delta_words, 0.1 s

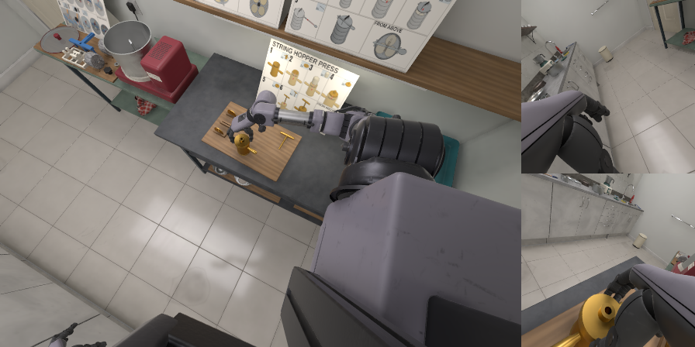R -85 780 420, 1 99 -17, -100 2 2, 62, tips 14 8 125, 24 86 126, 5 84 125, -12 42 57, -28 39 52. L -552 741 -302, 0 100 0, 94 0 -34, 96, tips 15 12 123, 26 -105 124, 5 -106 125, -16 -106 122, -40 -102 103. Base. Camera 892, 0 95 31, 100 0 0

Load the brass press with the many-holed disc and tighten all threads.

R down 3 near 2 tipaway 1 cw 27 close 15t504539492i498480498m500482497r500500500l500500500 L near 1 tipaway 0 B500500500
